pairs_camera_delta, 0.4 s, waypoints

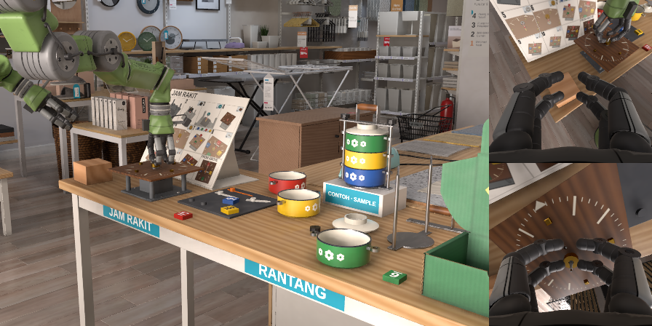R -244 4 1724, -1 98 22, 38 21 -90, 16, tips 18 -16 131, 18 16 131, -18 18 131, -18 -16 131. L -533 -129 1797, 78 57 26, 17 21 -96, 21, tips 18 18 147, 18 -18 147, -18 -18 147, -18 18 147. Base. Camera 462, 0 -98 -22

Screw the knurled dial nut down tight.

R: position x=+1 y=+2 z=+0 rotation rx=+0.0 ry=-0.2 rz=-0.2 grip=+18 thumb thumb_x=+0 thumb_y=-9 thumb_z=+0 index index_x=+0 index_y=+9 index_z=+0 middle middle_x=+0 middle_y=+4 middle_z=-2 ring ring_x=+0 ring_y=-5 ring_z=-2 | L: position x=+0 y=+0 z=+0 rotation rx=+0.0 ry=+0.0 rz=+0.1 grip=+1 thumb thumb_x=+0 thumb_y=+0 thumb_z=-1 index index_x=+0 index_y=+0 index_z=-1 middle middle_x=+0 middle_y=+0 middle_z=-1 ring ring_x=+0 ring_y=+0 ring_z=+0 | base forward=+0 left=+0 turn_left=+0.0
